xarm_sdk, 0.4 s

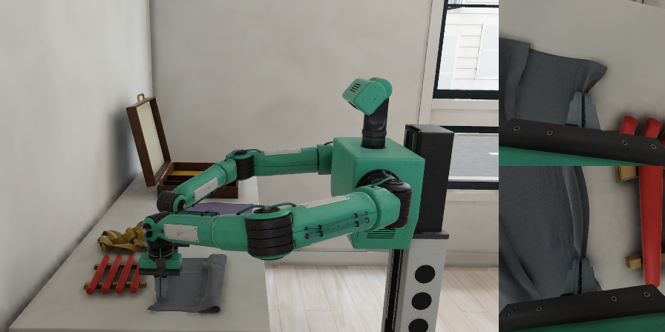R 683 66 13, 1 1 -100, 100 0 1, 3. L 688 247 13, 2 0 -100, 100 1 2, 3. Base. Camera 465 1368 686, -2 -97 -25, -100 1 2
right.set_servo_cartesian([682.9, 66.3, 13.5, 179.7, -0.6, 90.0])
right.set_gripper_position(20)
left.set_servo_cartesian([688.2, 246.6, 13.4, 179.0, 0.3, 90.3])
left.set_gripper_position(20)
base.move(0.0, 0.0, 0.0)

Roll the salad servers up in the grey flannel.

right.set_servo_cartesian([678.7, 66.7, 10.3, 179.8, -0.5, 90.0])
right.set_gripper_position(45)
left.set_servo_cartesian([683.4, 247.9, 9.2, 179.3, 0.2, 90.4])
left.set_gripper_position(43)
base.move(0.0, -0.1, 0.0)
